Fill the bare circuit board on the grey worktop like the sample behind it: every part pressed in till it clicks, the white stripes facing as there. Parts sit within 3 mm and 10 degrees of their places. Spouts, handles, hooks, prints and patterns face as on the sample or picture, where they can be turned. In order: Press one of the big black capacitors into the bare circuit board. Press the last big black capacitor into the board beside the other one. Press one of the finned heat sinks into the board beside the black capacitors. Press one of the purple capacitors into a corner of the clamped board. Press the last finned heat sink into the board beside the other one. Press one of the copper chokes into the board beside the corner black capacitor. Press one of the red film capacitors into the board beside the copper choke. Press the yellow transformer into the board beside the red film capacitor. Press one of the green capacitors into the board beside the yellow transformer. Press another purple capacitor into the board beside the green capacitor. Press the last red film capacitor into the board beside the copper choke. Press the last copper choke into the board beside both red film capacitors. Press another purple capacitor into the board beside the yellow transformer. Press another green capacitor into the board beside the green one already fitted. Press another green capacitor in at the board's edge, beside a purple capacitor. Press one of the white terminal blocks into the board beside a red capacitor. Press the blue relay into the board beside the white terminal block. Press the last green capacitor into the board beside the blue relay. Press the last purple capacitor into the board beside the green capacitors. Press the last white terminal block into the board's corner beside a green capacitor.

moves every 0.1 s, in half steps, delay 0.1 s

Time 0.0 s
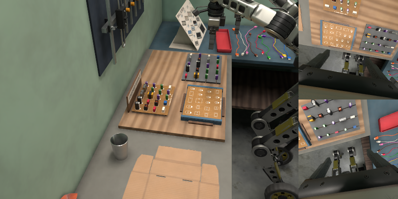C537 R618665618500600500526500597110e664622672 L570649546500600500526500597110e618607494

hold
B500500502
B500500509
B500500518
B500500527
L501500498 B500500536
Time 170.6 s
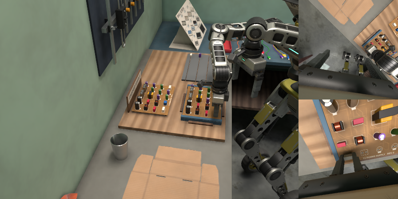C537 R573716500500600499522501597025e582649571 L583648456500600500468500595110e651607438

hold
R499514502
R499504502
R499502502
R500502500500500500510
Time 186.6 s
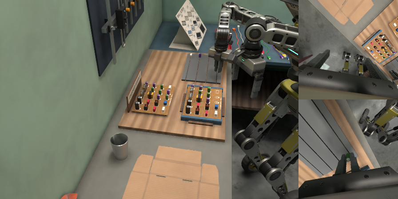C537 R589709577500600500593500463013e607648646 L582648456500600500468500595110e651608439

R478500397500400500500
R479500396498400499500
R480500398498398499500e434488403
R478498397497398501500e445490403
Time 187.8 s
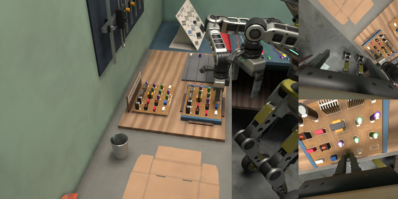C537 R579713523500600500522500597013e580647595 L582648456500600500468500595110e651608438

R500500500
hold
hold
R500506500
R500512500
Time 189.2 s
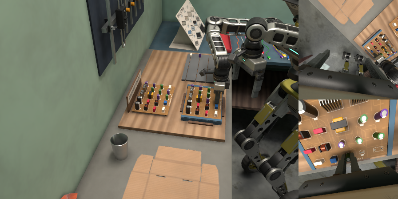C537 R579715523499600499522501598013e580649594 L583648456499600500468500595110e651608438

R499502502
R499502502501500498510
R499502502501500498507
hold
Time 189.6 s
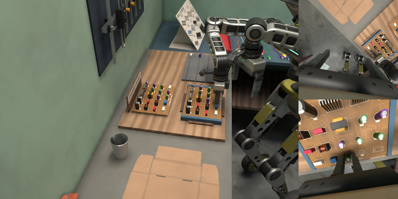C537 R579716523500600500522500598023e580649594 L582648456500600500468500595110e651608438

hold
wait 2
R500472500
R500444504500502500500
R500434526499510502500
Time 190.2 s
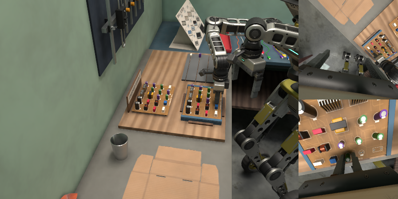C537 R579714523501600500522500598020e580648594 L582648456500600500468500595110e651608438

R499446554500522500509e512466555
R498466582500540500500
R497486601500558500500
R497498610501576498500
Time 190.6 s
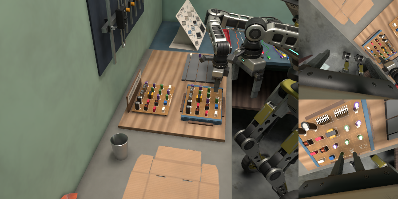C537 R578702536500600500543501590029e584642611 L582648456500600500468500595110e651607438

R497500611501586498500
R497500611501592498500
R498500612502594501500
R499502610502594501500e567510589
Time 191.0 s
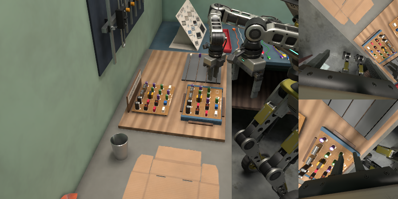C537 R577702557500600499584500555029e591643628 L582648456500600500468500595110e651607438

R497500610500592500500e575510584
R497500611501592498500
R497500611501592498500
R497500610502594501500
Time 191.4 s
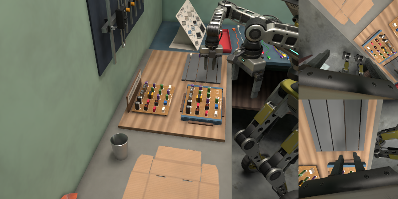C537 R577702580500600499599500489029e607647646 L582649456500600500468500595110e651607438

R497500610502594501500
R497500611503592499500
R497502611501592498500
R497502610500592500500
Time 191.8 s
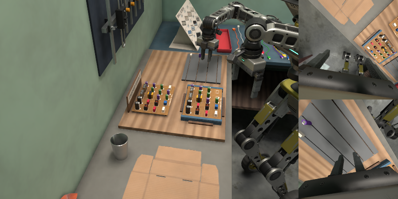C537 R576702604500600500570500429029e625653657 L582648456500600500468500595110e651607438

R497500610502592501500
R497500611502586501500e554522512
R497506610502576501500e543520507
R497522594500558500500e537518505
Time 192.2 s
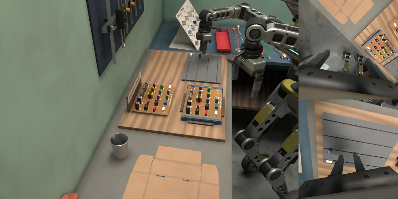C537 R576702627500600500511500401029e639657661 L582648456500600500468500595110e651608438

R499536575500540500500
R498544545500522500500
R499542517503508499500
R499524502
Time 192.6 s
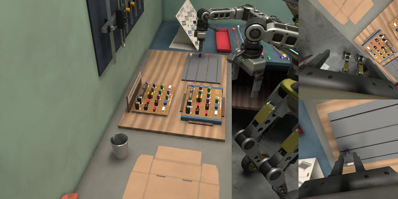C537 R575709644500600499478499402029e645659662 L582648456500600500468500595110e651607438

R500508500
hold
hold
R500516500
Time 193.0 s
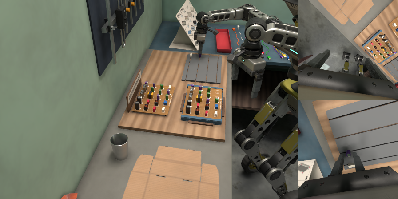C537 R575712644500600500478500403029e645659662 L582648456500600500468500595110e651607438

R500532500
R500534500
R500524500
R501514498
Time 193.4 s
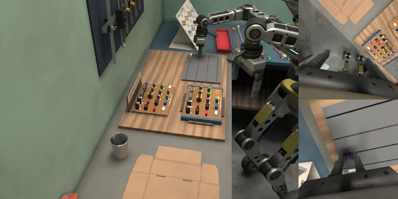C537 R575717644500600500478500402029e645659662 L582648456500600500468500595110e651607438

hold
R500500500
R500498500500500500471
hold
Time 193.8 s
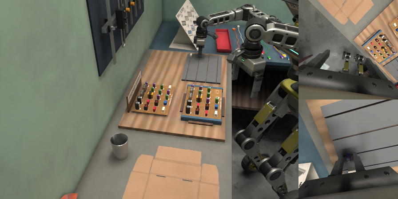C537 R575719644500600500478500402029e645659662 L582648456500600500468500595110e651607438

R500500500
hold
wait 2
R500472500
R500446496500498500500
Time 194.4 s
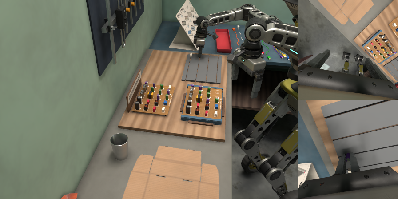C537 R575718644500600500478500403013e645659662 L582648456500600500468500595110e651607438

R502436475500488500500e492502499
R502446449500476500500e486504498
R504466419500456500500
R505484400500438500500
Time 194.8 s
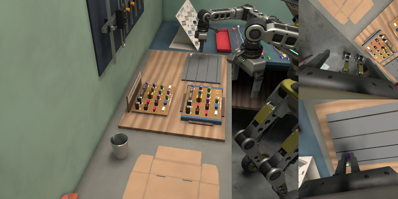C537 R576706637500600500490500401013e644659662 L582648456500600500468500595110e651608438

R505496391500420500500
R505500389498408499500
R505500389498404499500
R505500389498404499500
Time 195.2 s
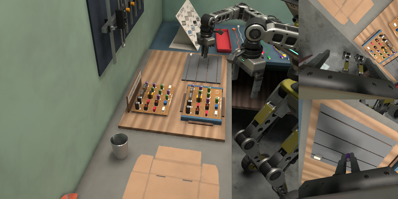C537 R577705614500600500549500413013e634655660 L582648456500600500468500595110e651607438

R505500389500404500500
R505500391500404500500
R505500391498404499500e416470447
R505500391498404499500
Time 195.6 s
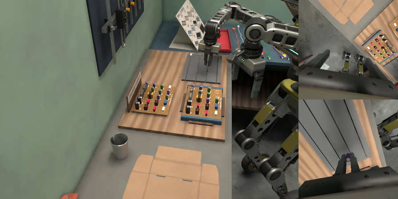C537 R578705590500600500594500466013e617651653 L582648456500600500468500595110e651607438

R505498391500404500500
R505500389498404499500
R503500389498406499500e425482414
R505500391498406499500e434480409
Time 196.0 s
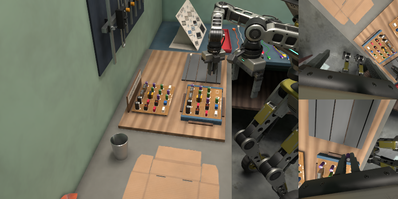C537 R579705567500600500594500535013e599645639 L582648456500600500468500595110e651607438

R505500391500404500500
R505502391499406502500
R506514398497420501500
R504526413498436499500
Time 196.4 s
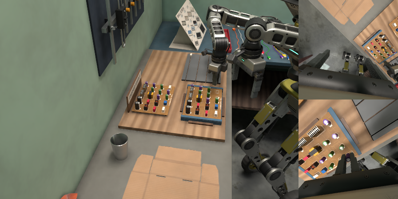C537 R580705544500600500550500587013e586642618 L582648456500600500468500595110e651607438

R502534444500456500500
R500534474499474502500
R500524494497488501500
hold
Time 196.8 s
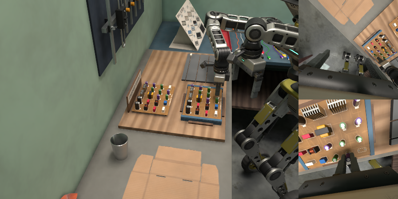C537 R581712533500600500524500597013e582646605 L582648456500600500468500595110e651607438

hold
hold
R500504500
R500512500
R500520500
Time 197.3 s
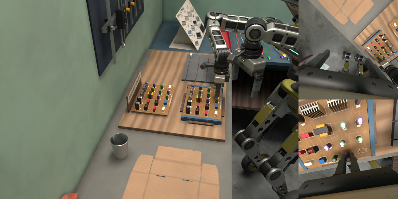C537 R581713533500600499523501597013e582647605 L582648456500600500468500595110e651607438

R500524500
R499532502e499506493
R501538503e499508493
R501532503e499510493
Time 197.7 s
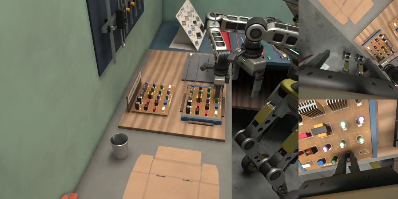C537 R581715533499600499523501597014e581647605 L583648456500600500468500595110e651607438

Re499516497
hold
hold
R499518502
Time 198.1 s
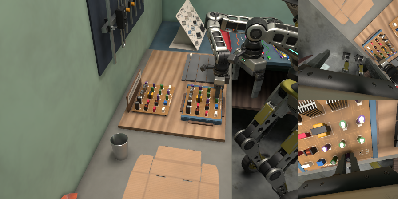C537 R581715533499600499523501597013e581647604 L583648456500600500468500595110e651608438

R499504502
R499502502
R499502502503500499510
R499502502502500501507
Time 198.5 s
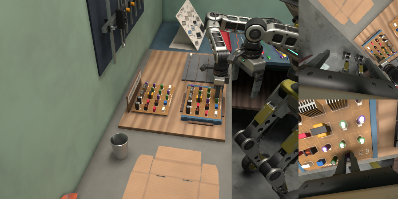C537 R581715533500600499523501597013e581647605 L582649456500600500468500595110e651608439

R500500500500500500500
hold
hold
hold
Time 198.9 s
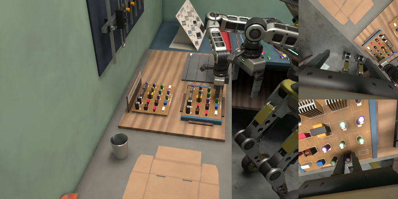C537 R581715533500600500523500597020e581647604 L582648456500600500468500595110e651608439

R500474500
R500448504
R495438526
R491448553500500500520
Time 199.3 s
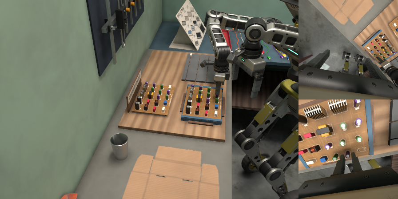C537 R580707535500600500523500597020e583643607 L582648456500600500468500595110e651608439

R486468581
R485486598
R484496606
R483500608e553506590
